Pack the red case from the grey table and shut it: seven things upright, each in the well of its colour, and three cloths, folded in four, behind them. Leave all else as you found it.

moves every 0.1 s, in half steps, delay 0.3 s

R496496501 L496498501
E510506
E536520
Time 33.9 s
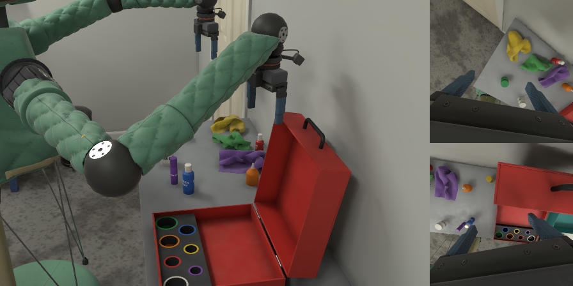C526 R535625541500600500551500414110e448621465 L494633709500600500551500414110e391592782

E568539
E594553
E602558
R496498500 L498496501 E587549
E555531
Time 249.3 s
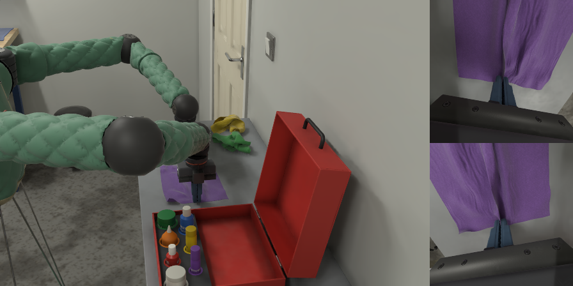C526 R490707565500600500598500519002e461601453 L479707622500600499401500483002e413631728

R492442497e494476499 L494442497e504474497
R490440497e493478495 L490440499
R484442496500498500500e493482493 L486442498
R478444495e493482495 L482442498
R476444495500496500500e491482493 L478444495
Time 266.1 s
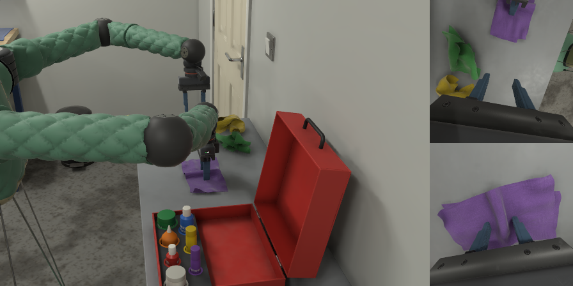C526 R495707605500600500481500598046e474615485 L485673660503598483401500483050e385620749

hold
R498502498500500500492
hold
hold
hold
R498502498500500500492
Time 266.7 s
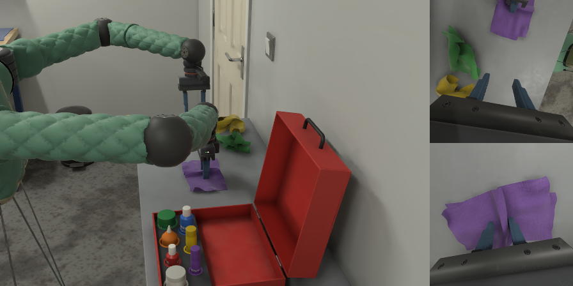C526 R495707605500600500481500598031e474615485 L485673660503598483401500483050e385620749

hold
hold
hold
R498500496500500500492
hold
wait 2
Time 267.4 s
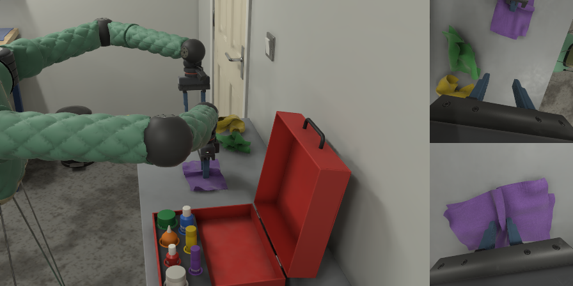C526 R495707605500600500481500598023e474615485 L485673660503598483401500483050e385620749

R498500498500500500493
hold
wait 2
R498500498500500500495
hold
hold
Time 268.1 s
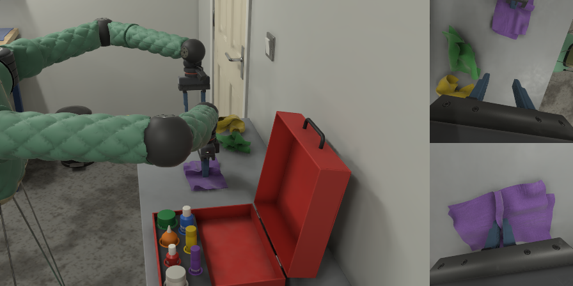C526 R495707605500600500481500598008e474615485 L485673660503598483401500483050e385620749

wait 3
R498496498
R498492498
R498482498
R498472498
R498464498
R496460498
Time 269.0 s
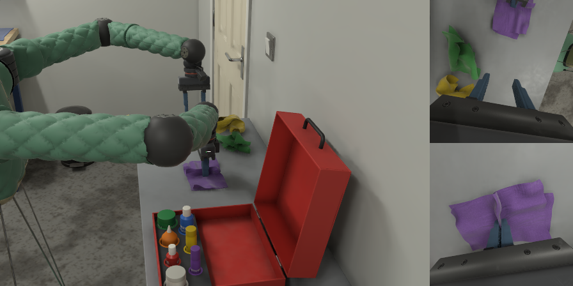C526 R495707605500600500481500598003e474615485 L485673660503598483401500483050e385620749

R498458498
R498458498
R499458496
R499458494
R501456492
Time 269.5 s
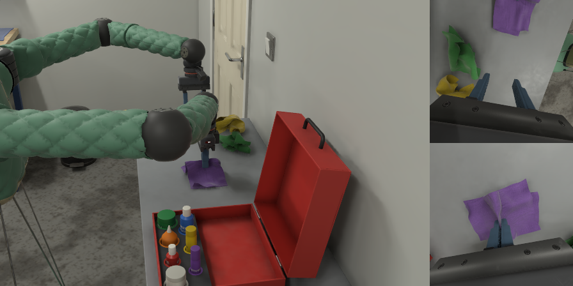C526 R495698605500600500481500598003e473611484 L485673660503598483401500483050e385620749

R501454490e498484500
R501452488e497480496
R502452486e497482496
R502454486
R501456488
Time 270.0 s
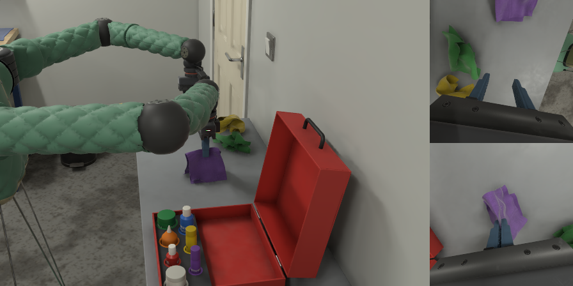C526 R496687603500600500481500598003e472605482 L485673660503598483401500483050e385620749

R501464490
R501468492
R499478494
R499486494
hold
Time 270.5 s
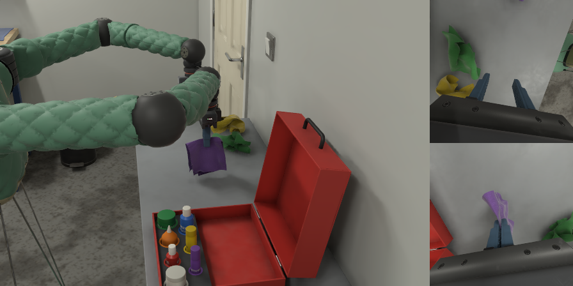C526 R496676600500600500481500598003e470599478 L485673660503598483401500483050e385620749

hold
hold
hold
hold
hold
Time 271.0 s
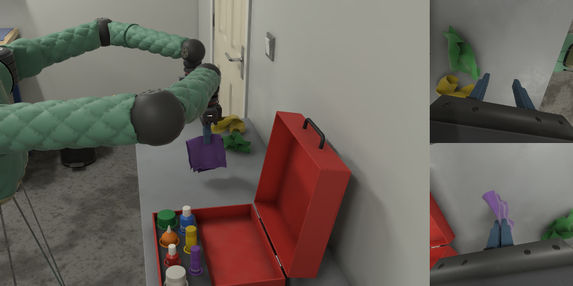C526 R497674600500600500481500598003e470598477 L485673660503598483401500483050e385620749

hold
hold
hold
hold
hold
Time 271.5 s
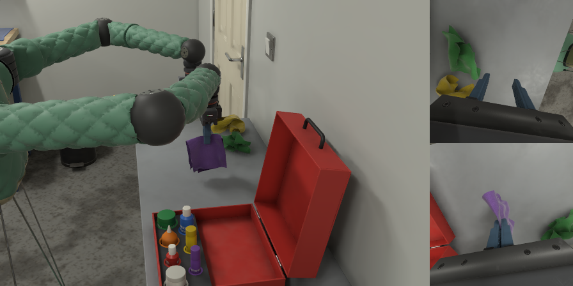C526 R497674600500600500481500598003e470598477 L485673660503598483401500483050e385620749

hold
hold
R499494494
R499492490
R502490482
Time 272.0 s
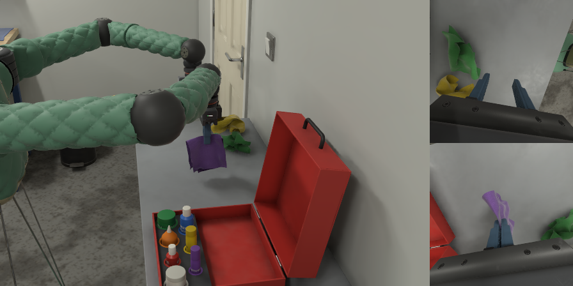C526 R497674600500600500481500598003e470598477 L485673660503598483401500483050e385620749

R505486472
R507480463500502500500
R510476455
R513472445
R515470439
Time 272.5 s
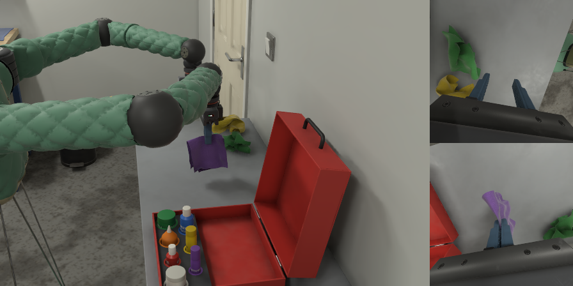C526 R498672596500600500481500598003e469597474 L485673660503598483401500483050e385620749

R516470435e483492458
R514472431498502500500
R515476429 L498496498
R515480429
R515484427498500500500
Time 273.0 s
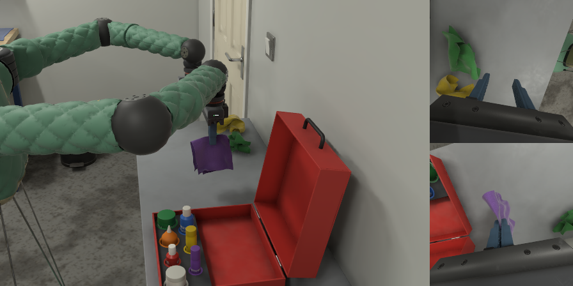C526 R502665581500600500482500598003e464595462 L485673660503598483401500483050e385620749

R513490427496500500500
R513494425494500499500
R513496423494500499500e481506461
R511498425494500499500e480504463
R511498425e480506465
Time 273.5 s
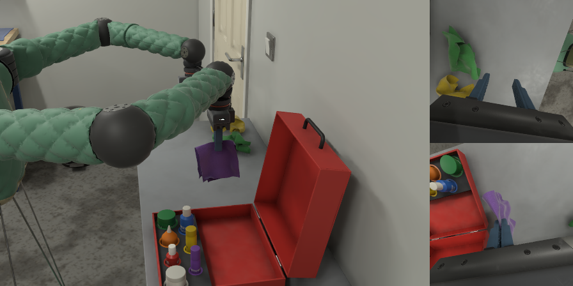C526 R506662562500600497483503598003e458595448 L485673660503598483401500483050e385620749

R513498425496500498500
R513498423494500497500
R511498425494500499500
R511500425494500499500
R513500425494500499500e479504471
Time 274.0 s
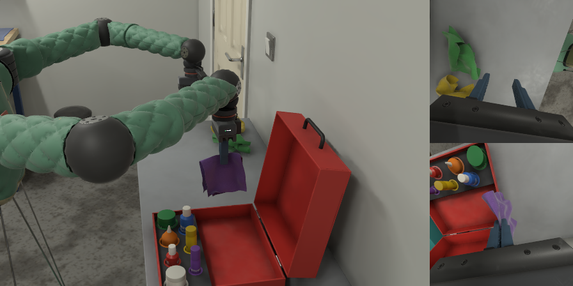C526 R509662542501600493483507598003e450595435 L485673660503598483401500483050e385620749

R513498425494500499500
R513496425494500499500
R511498425494500497500
R511498427494500497500
R513500425494500499500
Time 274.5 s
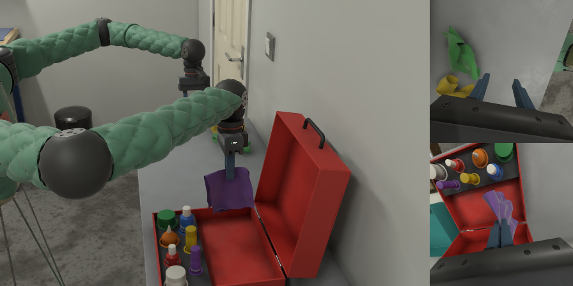C526 R513662523502599488483512598003e442596425 L485673660503599483401500483050e385620749

R513500429494500499500e484504482
R510504431492500499500
R510506435490502499500
R509510441488500497500
R509512443486500496500
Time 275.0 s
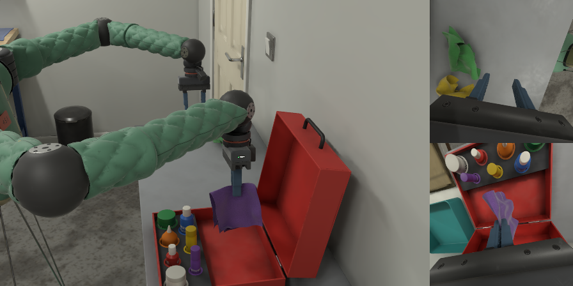C526 R517663503503599483483517597003e435599416 L485672660503599483401500483050e385620749

R507514442484500498500
R507516446484500498500
R506518450484500496500e504502502
R505524462486500496500
R503528476488500497500
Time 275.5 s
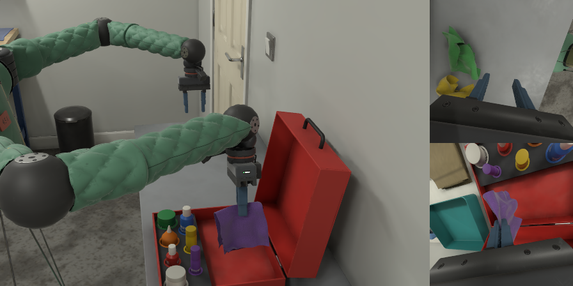C526 R520667487504596472484528595003e430600411 L485672660503599483401500483050e385620749

R499530488490500499500
R499526494492500499500
R498518498494500499500
R498508498496500498500
R496502500
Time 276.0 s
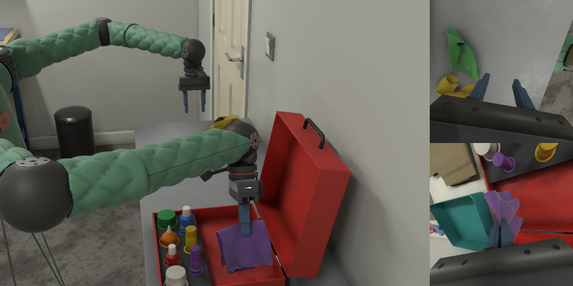C526 R521675480506592462484538591003e430602410 L485672660503599483401500483050e385620749

hold
hold
hold
hold
hold
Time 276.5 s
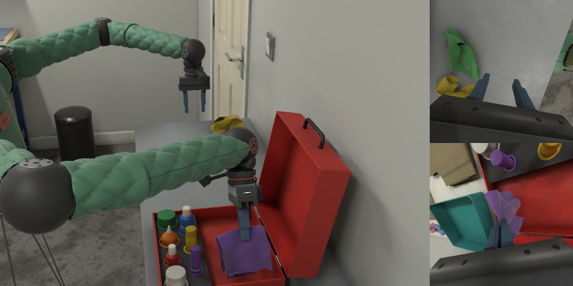C526 R521677479507591460485541590003e430603411 L485672660503599483401500483050e385620749

R500496504
hold
hold
hold
hold
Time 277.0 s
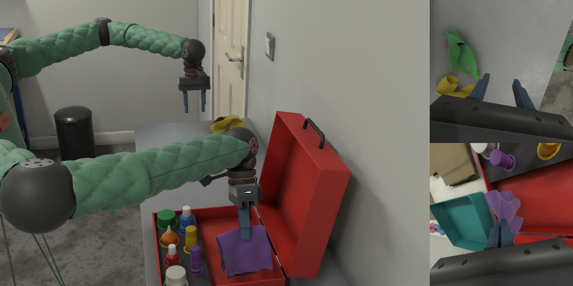C526 R521677480507591460485540590003e431603411 L485672660503599483401500483050e385620749

hold
hold
R498498498
R499500494
R500504486498500500500
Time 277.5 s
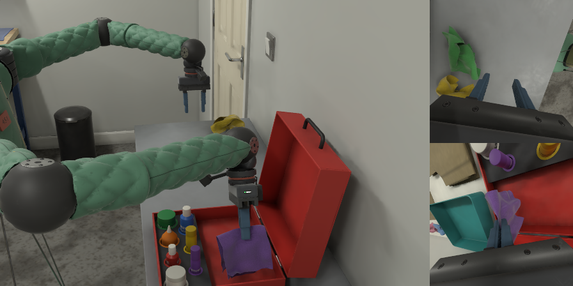C526 R521677480507591460485540590003e431603411 L485672660503599483401500483050e385620749

R500506480
R501510478496500500500
R500514480496500500500
R498518498492500499500
R496520516490500499500e533500530
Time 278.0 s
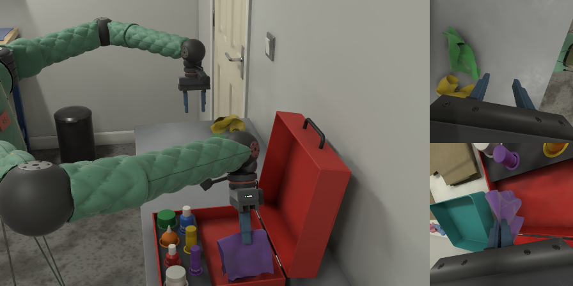C526 R521679476507591459485541590003e430604410 L485672660503599483401500483050e385620749

R495520528488500497500e538496537
R492520529490500497500
R492522529490500499500
R492522529490500499500
R492522529490500499500
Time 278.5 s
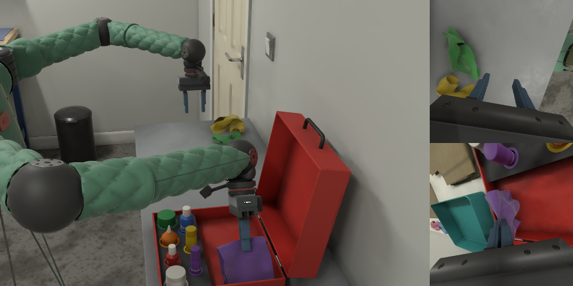C526 R521685478508588452486548586003e433604413 L485673660503599483401500483050e385620749

R493524527492500499500
R493524527492500497500
R493524527490500497500
R493522527490500499500
R495522528490500499500
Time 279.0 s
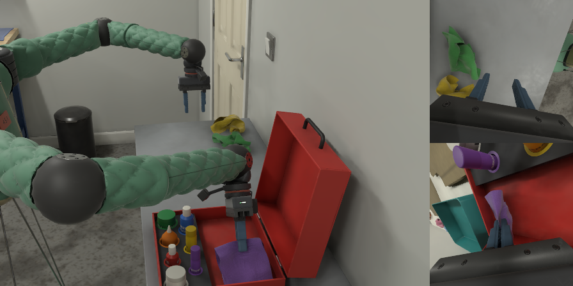C526 R520692486509583445486555582003e440605420 L485673660503599483401500483050e385620749

R495520526492500499500
R493518523492500497500
R493516521490500497500e533504544
R494512517490500499500
R497508512
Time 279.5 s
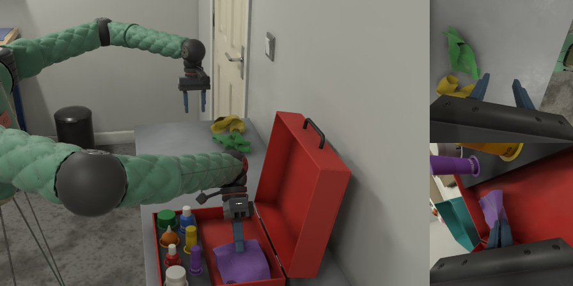C526 R519698493510578439487562577003e447607428 L485673660503599483401500483050e385620749

R497504508496500500500
hold
hold
hold
R498498500
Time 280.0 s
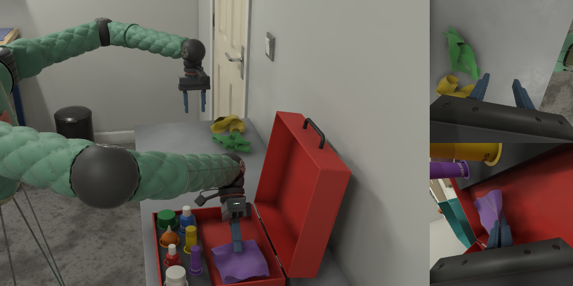C526 R518701497511574434488567573003e451607434 L485673660503599483401500483050e385620749

hold
R498498498
R498498498
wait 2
R496498501496500500500
R496500503492500499500
R495502507486500496500
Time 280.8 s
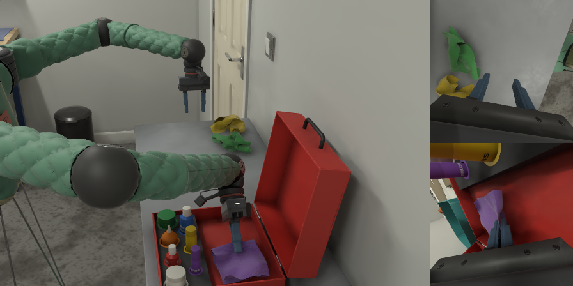C526 R518701496511574434488567573003e452607434 L485673660503599483401500483050e385620749

R495502509482500496500
R495500509484500498500
R495498507490500499510
R496494503496500498509
R496490503498500500519
